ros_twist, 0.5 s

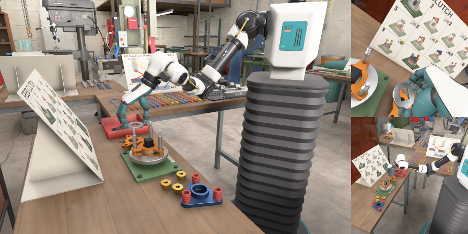R 503 -475 93, 0 0 -100, 69 -73 0, 49, tips 15 15 124, 22 81 126, 4 76 125, -12 72 122, -28 74 109. Base. Camera 1135 -44 373, -87 -38 -33, -40 92 1

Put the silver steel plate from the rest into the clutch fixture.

twist: {linear: {x: 0.091, y: 0.122, z: 0.106}, angular: {x: 0.00, y: 0.00, z: -0.65}}
gripper: {position: 0.034}
thumb: {thumb_x: 0.000, thumb_y: 0.000, thumb_z: 0.000}
index: {index_x: 0.000, index_y: 0.000, index_z: 0.000}
middle: {middle_x: 0.000, middle_y: 0.000, middle_z: 0.000}
ring: {ring_x: 0.000, ring_y: 0.000, ring_z: 0.000}
little: {little_x: 0.000, little_y: 0.000, little_z: 0.000}
cmd_vel: {linear: {x: 0.000, y: 0.000}, angular: {z: 0.000}}
